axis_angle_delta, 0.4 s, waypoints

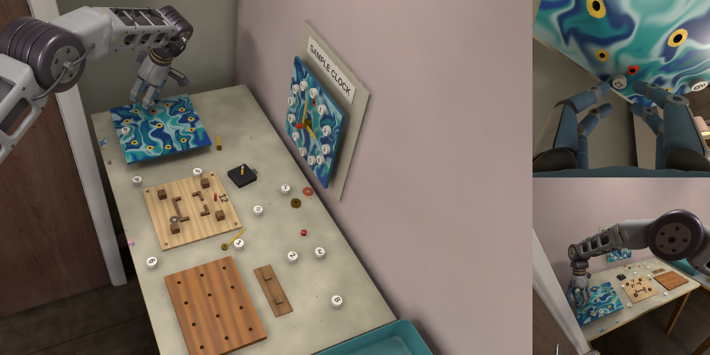R 815 528 870, -28 26 -92, -66 -75 -1, 30, tips 18 -22 146, 18 23 146, -18 22 146, -18 -22 146. Base. Camera 630 -572 1723, 32 60 -73, 91 -40 7

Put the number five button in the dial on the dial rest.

position: 3.2 -16.0 0.3; rotation: -0.25 -0.15 -0.96 15.4; gripper: 2.9; thumb: 0.0 0.0 0.0; index: 0.0 -0.1 0.0; middle: 0.0 0.0 0.0; ring: 0.0 0.0 0.0
base: 0.0 0.0 0.0
